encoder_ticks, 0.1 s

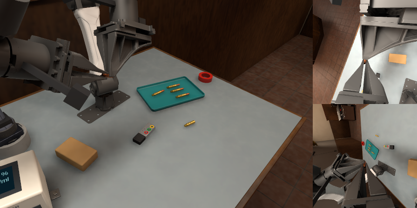R joints 55 0 91 34 61 -116, 294 115 307, 2 87 -49, 12 -49 -86, 6. L joints 18 -23 94 75 75 111, 291 138 303, 43 -40 -81, -89 -8 -44, 6. Camera 584 -111 527, -46 64 -62, 79 62 5
2673,2043,3080,2435,2743,731,6,2253,1790,3114,2907,2907,3313,6

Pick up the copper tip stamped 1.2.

2673,2043,3080,2435,2743,731,2,2253,1790,3114,2907,2907,3313,18
